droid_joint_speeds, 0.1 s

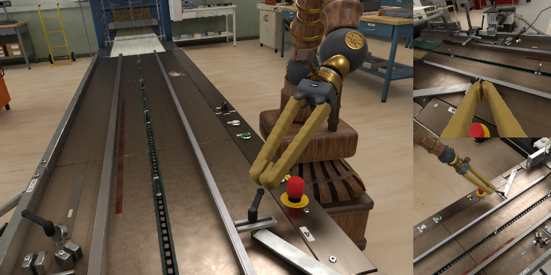R joints -75 25 114 75 -31 130, 423 874 82, 65 51 -57, 61 -79 -1, 0. Camera 559 1362 412, -6 -90 -44, -99 9 -7

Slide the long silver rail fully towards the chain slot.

[0.18, 0.10, 0.10, -0.52, 0.04, 0.44, 1.00]
